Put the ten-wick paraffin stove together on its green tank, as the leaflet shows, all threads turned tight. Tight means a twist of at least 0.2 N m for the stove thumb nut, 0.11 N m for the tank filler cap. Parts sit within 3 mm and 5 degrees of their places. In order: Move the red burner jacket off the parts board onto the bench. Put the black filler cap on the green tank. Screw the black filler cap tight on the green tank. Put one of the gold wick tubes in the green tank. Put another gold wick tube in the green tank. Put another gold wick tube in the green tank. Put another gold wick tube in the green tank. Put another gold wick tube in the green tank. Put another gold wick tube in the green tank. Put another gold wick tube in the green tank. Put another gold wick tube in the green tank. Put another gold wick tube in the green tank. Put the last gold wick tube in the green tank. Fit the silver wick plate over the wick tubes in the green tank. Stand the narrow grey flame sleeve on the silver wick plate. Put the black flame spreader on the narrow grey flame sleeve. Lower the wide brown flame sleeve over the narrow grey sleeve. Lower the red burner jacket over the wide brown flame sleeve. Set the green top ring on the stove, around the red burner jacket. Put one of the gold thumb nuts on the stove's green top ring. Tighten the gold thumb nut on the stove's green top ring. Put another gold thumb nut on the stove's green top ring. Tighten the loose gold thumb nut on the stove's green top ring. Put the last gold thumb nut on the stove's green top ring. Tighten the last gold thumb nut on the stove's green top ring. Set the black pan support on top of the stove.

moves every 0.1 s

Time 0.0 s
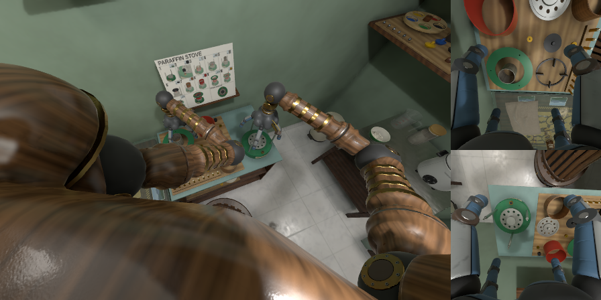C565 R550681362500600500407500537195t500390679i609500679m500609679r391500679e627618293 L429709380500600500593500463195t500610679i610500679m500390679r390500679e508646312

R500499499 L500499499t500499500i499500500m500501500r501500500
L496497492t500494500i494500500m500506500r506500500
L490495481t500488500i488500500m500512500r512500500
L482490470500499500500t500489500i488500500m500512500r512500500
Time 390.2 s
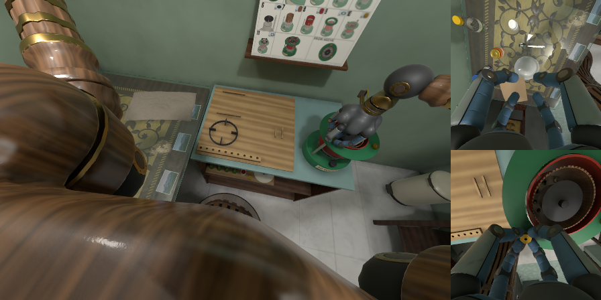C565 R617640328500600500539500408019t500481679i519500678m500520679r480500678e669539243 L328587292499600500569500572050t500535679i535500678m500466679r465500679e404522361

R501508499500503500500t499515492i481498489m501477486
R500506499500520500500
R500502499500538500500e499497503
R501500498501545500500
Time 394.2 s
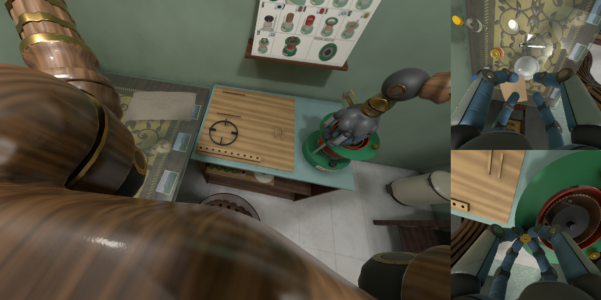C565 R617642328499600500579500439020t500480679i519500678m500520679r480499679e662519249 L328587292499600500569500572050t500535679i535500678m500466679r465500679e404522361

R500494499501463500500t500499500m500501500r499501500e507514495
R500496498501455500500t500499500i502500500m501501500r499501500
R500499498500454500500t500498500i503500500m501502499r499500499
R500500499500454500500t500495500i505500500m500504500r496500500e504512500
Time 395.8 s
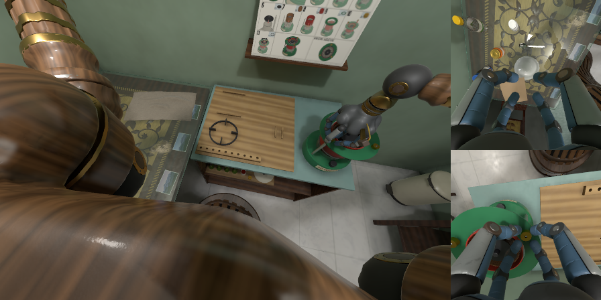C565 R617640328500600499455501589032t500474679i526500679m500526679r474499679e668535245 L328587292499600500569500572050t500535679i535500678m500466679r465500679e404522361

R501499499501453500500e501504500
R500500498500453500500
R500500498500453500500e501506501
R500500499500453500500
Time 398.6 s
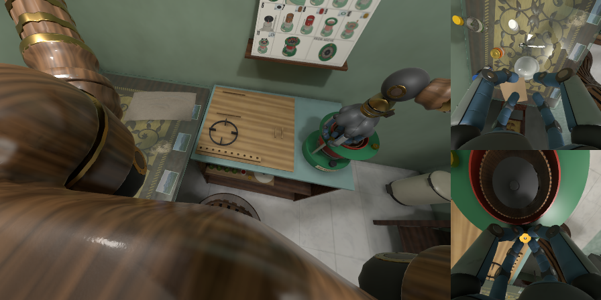C565 R617642328500600500435500424020t500480679i518500679m500519679r479501679e670542243 L328587292499600500569500572050t500535679i535500678m500466679r465500679e404522362

R500500499500547500500t500527484i466500475m500465475r538499474
R501499498500547500500i466500476e499497502
R501499498500547500500r536497476
R501499498500546500500t500524485m498466476e498496504
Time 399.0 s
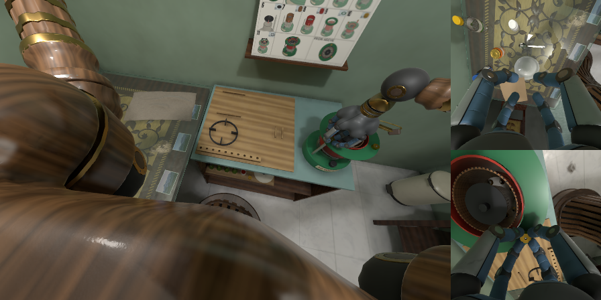C565 R617642328500600500401500485018t500481679i518500678m501519678r480502679e670541243 L328587292499600500569500572050t500535679i535500678m500466679r465500679e404522361

R501499498500546500500
R501499499500547500500e498495504
R501499499500547500500
R501499499500547500500e499495502
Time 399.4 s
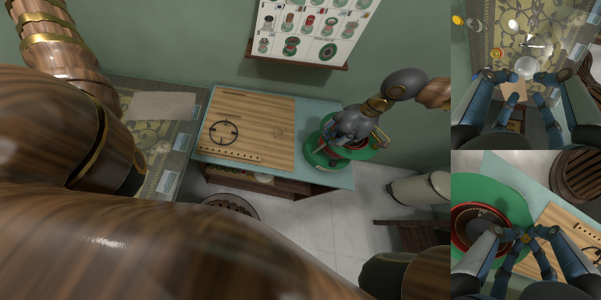C565 R617642328501600500411501546018t500482679i518500678m500519678r480502679e669538244 L328587292499600500569500572050t500535679i535500678m500466679r465500679e404522361

R501499498500547500500
R501499498500547500500e499497502
R502499498500547500500
R502499498500547500500e499496502
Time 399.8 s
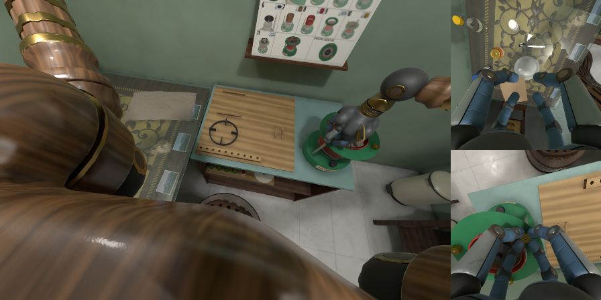C565 R617642328501600500472501596018t500482679i518500678m501519678r481502679e669537244 L328587292499600500569500572050t500535679i535500678m500466679r465500679e404522361

R502499498500547500500
R502499498500547500500e499495501
R502499498500547500500i467501476m498465475r535497475e498494502
R502499498500547500500
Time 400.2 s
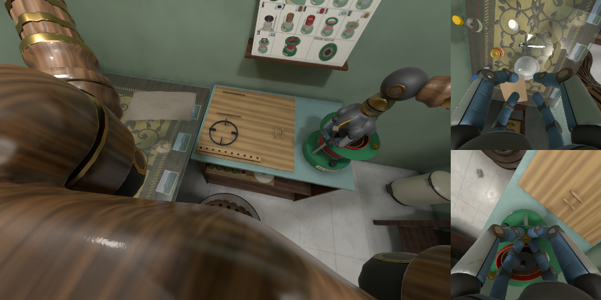C565 R617642328500600499543501590018t500482679i518501678m501519678r481502679e668534245 L328587292499600500569500572050t500535679i535500678m500466679r465500679e404522361

R502499498500547500500e498493502
R502499497500547500500
R502499497500546500500e498494501
R502499497501546500500
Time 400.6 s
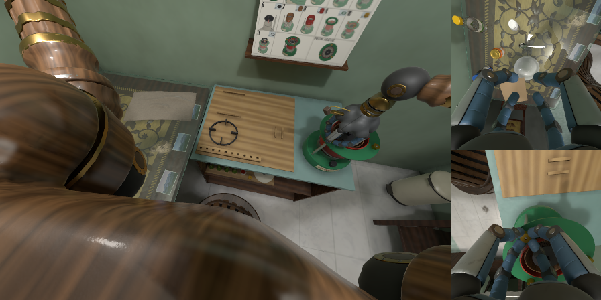C565 R617641328500600500591501541018t500481679i518501678m501519678r481502679e667532245 L328587292499600500569500572050t500535679i535500678m500466679r465500679e404522361

R502499497500547500500e498494502
R502499497500547500500
R501499497500547500500e497493503
R501499497500547500500
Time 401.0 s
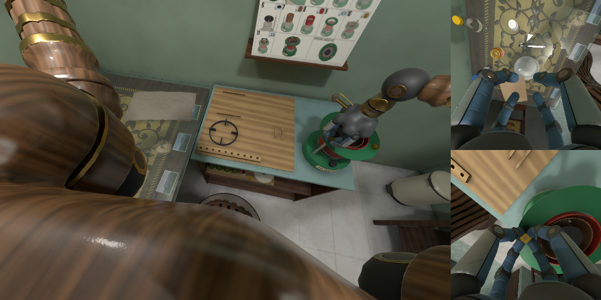C565 R617642328499600500595501470018t500481679i518500678m501519678r481501679e666529246 L328587292499600500569500572050t500535679i535500678m500466679r465500679e404522361

R501499497500546500500e497493503
R501499497500531500500
R501499497500512499500
hold
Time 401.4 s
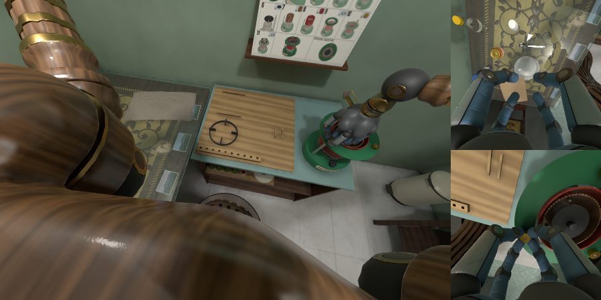C565 R617642328500600500578500437018t500481679i518500678m500519678r481501679e665527246 L328587292499600500569500572050t500535679i535500678m500466679r465500679e404522361

hold
R501497497t500521488i471501481m498470480r531498480
R501495497500496500500t500509495i487501493m499487493r514499493
R501495497500479500500t500500499i501500500m500501500r500501500
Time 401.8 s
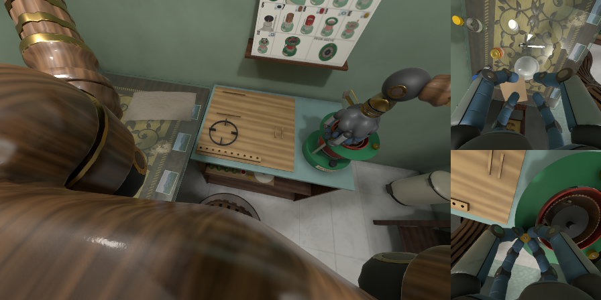C565 R617642328500600500579500439019t500480679i518500678m500519678r480501679e665527246 L328587292499600500569500572050t500535679i535500678m500466679r465500679e404522361

R500496497500462500500t500499500r499500500e501504500
R500496497500454500500t500499499i501500499m500502499r499501499e502506499
R500498498500452500500t500499499i501500499m500502500r498500499e503509500
R501500499499452500500t500497499i503499499m500505500r496500500
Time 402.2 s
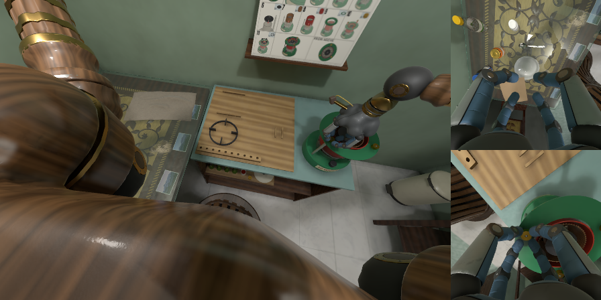C565 R617641328500600500600500507024t500478679i522501679m500521678r478501679e666529245 L328587292499600500569500572050t500535679i535500678m500466679r465500679e404523361

R501500499499453500500t500496500i504499500r496500500e502509502
R500500499500453500500i504499500r497499500
R500500499500453500500m500502501e502507501
R500500499500453500500i501500500
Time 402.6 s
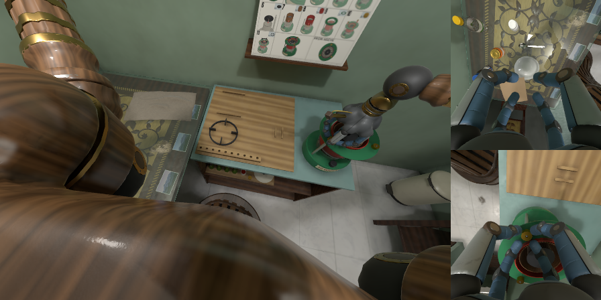C565 R617640328500600499576500565031t500474679i526500679m500525678r475500679e667532244 L328587292499600500569500572050t500535679i535500678m500466679r465500679e404522361

R500500499500453500500e502507501
R500500499500454500500
R501499499500454500500e501505501
R501499499500453500500
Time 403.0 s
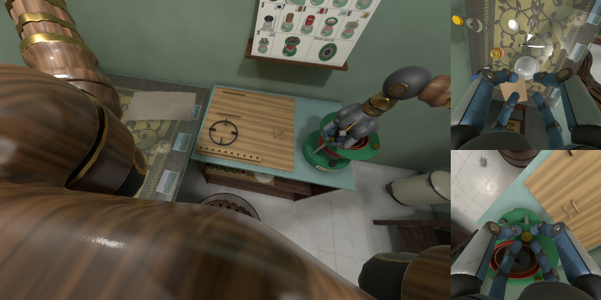C565 R617641328500600500515500599032t500474679i526500679m500526679r475500679e668535244 L328587292499600500569500572050t500535679i535500678m500466679r465500679e404522361

R500499499500453500500e501505501
R500500499500454500500
R500500499500454500500e501504501
R500500498500453500500
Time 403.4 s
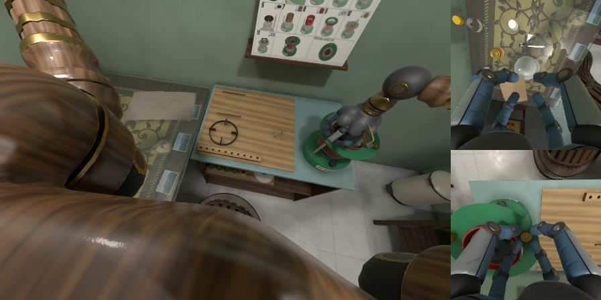C565 R617640328500600500439500579032t500474679i526500679m500526679r475500679e669537244 L328587292499600500569500572050t500535679i535500678m500466679r465500679e404522361

R501499498500453500500e501503500
R501499499500453500500
R500500499500453500500e501504501
R500500499500454500500
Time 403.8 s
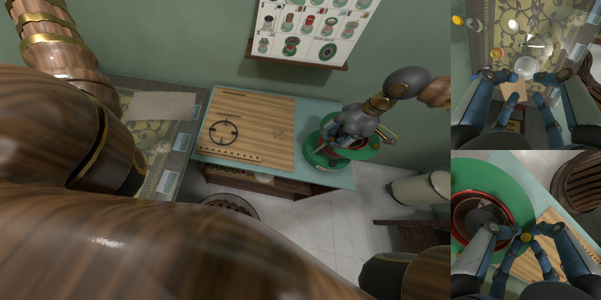C565 R617641328500600500404500527032t500474679i526500679m500526679r475500679e669539243 L328587292499600500569500572050t500535679i535500678m500466679r465500679e404522361

R500499499500454500500e501505501
R500500498500453500500e501503500
R501500498501453500500
R501499499501454500500e501505499
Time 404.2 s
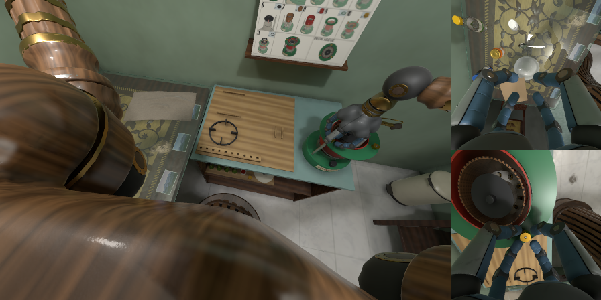C565 R617641328500600500410500457032t500474679i526500679m500526679r475500679e670541242 L328587292499600500569500572050t500535679i535500678m500466679r465500679e404522361

R500499499500454500500
R500500499500453500500e500503502
R500501499500453500500
R500501499500453500500e501504501
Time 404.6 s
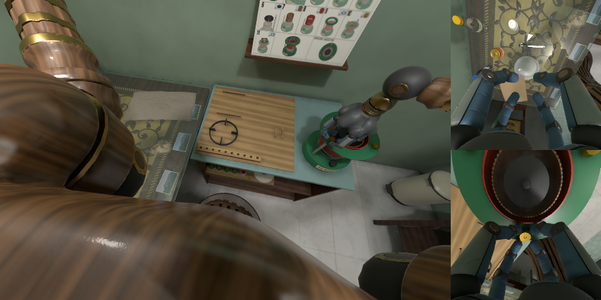C565 R617641328500600500469500405032t500474679i526500679m500526679r475500679e670543242 L328587292499600500569500572050t500535679i535500678m500466679r465500679e404522361

R500501499501453500500
R501501498501454500500e500502500
R501501498500455500500
R500500499500469500500
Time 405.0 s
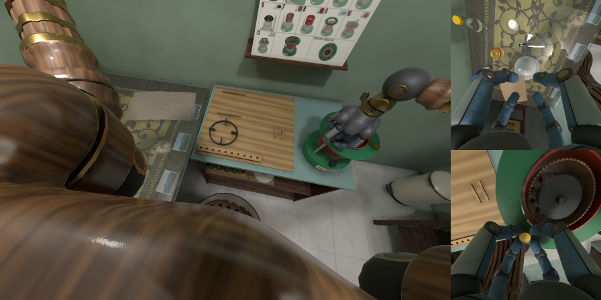C565 R617641328500600500535500406032t500474679i526500679m500526679r475500679e670544242 L328587292499600500569500572050t500535679i535500678m500466679r465500679e404522361

R500500499500488500500
hold
hold
Rt500502500i499500500m500498500r501500500
R500500498500504500500t500505500i496500500m500495500r505500500
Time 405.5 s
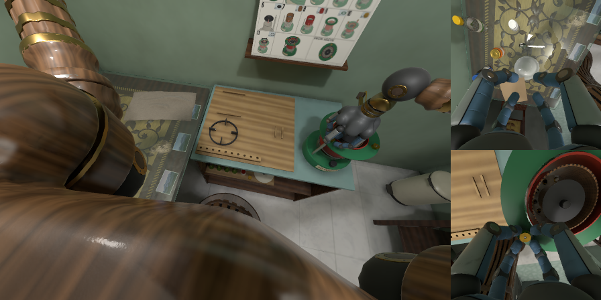C565 R617641328500600500539500408030t500475679i526500679m500525679r475500679e670544242 L328587292499600500569500572050t500535679i535500678m500466679r465500679e404522361

R500500499500520500500t500505500m500494500e499497503
R500500499500538500500t500503500i495500500m500494500r505500500
R501499499500546500500t500499500i495500500m500494500r502500500e499498503
R501499498500547500500i495500500m500494499r500500499
